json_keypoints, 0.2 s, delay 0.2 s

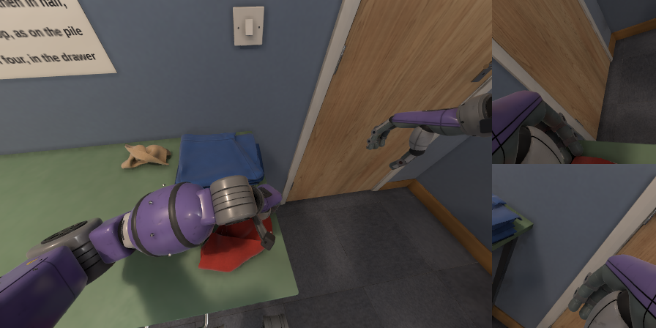R 404 -378 968, -1 7 -100, 99 10 0, 51, tips 15 14 124, 21 80 126, 4 80 126, -13 80 121. L 368 -96 797, -2 3 -100, -61 79 4, 29, tips 15 -24 124, 21 -68 125, 4 -67 126, -13 -68 122. Base. Head -9 49. Camera 181 -12 1245, 65 -10 -75, -15 -99 0
{"right": {"points": [405.1, -386.2, 1087.8, 369.1, -381.1, 968.1, 439.4, -373.9, 968.1], "thumb": [14.9, 14.0, 124.5], "index": [20.6, 79.8, 125.5], "middle": [3.8, 79.6, 125.7], "ring": [-12.7, 80.0, 121.3]}, "left": {"points": [371.0, -99.7, 917.4, 353.5, -76.8, 798.4, 383.5, -115.4, 796.6], "thumb": [14.5, -23.5, 124.4], "index": [21.0, -67.9, 125.3], "middle": [3.9, -67.1, 125.6], "ring": [-12.6, -67.8, 121.6]}, "base": [0.0, 0.0, 0.000], "head": [-0.152, 0.851]}

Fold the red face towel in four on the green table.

{"right": {"points": [405.5, -386.4, 1087.7, 369.5, -381.3, 968.0, 439.8, -374.1, 968.0], "thumb": [14.9, 14.1, 124.5], "ring": [-12.9, 79.6, 121.1]}, "left": {"points": [367.0, -93.5, 913.4, 353.7, -76.4, 794.1, 375.4, -104.2, 792.9], "thumb": [15.4, -30.4, 124.3], "index": [21.0, -60.0, 125.3], "middle": [3.9, -58.1, 125.5], "ring": [-12.6, -59.8, 121.6]}}
